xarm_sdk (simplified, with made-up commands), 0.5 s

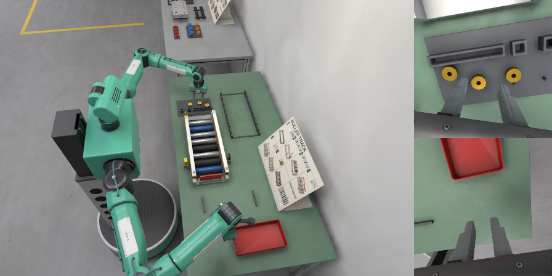R 489 -478 192, 0 0 -100, -2 -100 0, 22. L 523 456 78, -1 -1 -100, -94 35 0, 44. Base. Camera 312 -827 1350, 13 59 -80, 98 -18 3
right.set_servo_cartesian([489.0, -478.1, 192.0, -179.9, 0.1, -1.3])
right.set_gripper_position(173)
left.set_servo_cartesian([523.1, 456.3, 77.9, 179.8, -0.5, -110.7])
left.set_gripper_position(341)
base.move(0.0, 0.0, 0.0)

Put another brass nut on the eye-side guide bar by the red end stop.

right.set_servo_cartesian([489.0, -478.3, 192.0, -179.8, 0.1, -1.3])
left.set_servo_cartesian([534.2, 470.4, 68.9, 179.9, -0.1, -105.2])
left.set_gripper_position(305)
base.move(0.0, -0.1, 0.0)
